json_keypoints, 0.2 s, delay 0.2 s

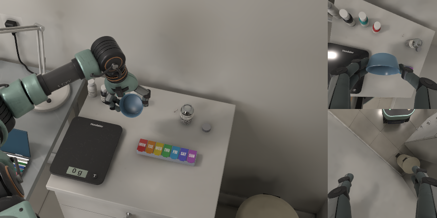R 656 -236 207, 0 0 -100, 0 100 0, 126, tips 0 -75 146, 12 74 147, -12 74 147. L 490 526 159, 23 -1 -97, 82 -54 20, 62, tips 0 42 145, 12 -36 147, -12 -38 146. Camera 146 -190 1175, 33 51 -80, 86 -51 2
{"right": {"points": [656.5, -236.1, 327.4, 656.3, -309.4, 207.6, 656.3, -163.3, 207.3], "thumb": [0.0, -74.9, 145.6], "index": [11.5, 73.6, 146.7], "middle": [-11.5, 73.6, 146.7]}, "left": {"points": [463.3, 527.2, 275.6, 523.8, 503.3, 166.7, 457.0, 547.8, 150.6], "thumb": [0.0, 41.9, 145.3], "index": [11.5, -35.8, 146.8], "middle": [-11.5, -38.3, 146.3]}}

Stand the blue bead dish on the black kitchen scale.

{"right": {"points": [656.6, -236.2, 327.3, 656.4, -309.4, 207.4, 656.4, -163.3, 207.2]}, "left": {"points": [400.4, 580.1, 235.7, 434.6, 534.3, 125.0, 370.7, 553.1, 117.7], "thumb": [0.0, 28.0, 143.4], "index": [11.5, -24.7, 145.4], "middle": [-11.5, -27.2, 145.4]}}
